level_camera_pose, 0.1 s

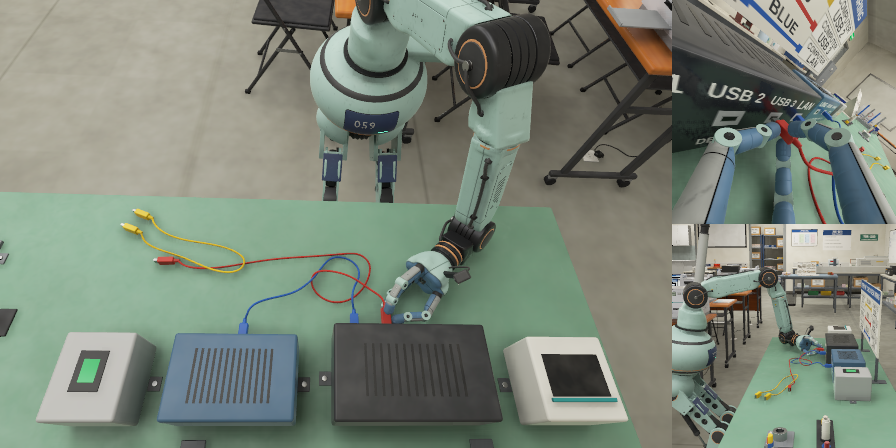R 142 665 222, -71 7 -70, -70 -8 71, 12, tips 0 -13 145, 13 6 145, -12 6 145. Base. Camera 713, 5 85 53, 100 -6 0
R535666305429507430430492571012t500500500i500500500m500500500 B500500500

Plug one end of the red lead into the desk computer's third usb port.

R535667304430507429429492570008t500499500i497500499m503500499
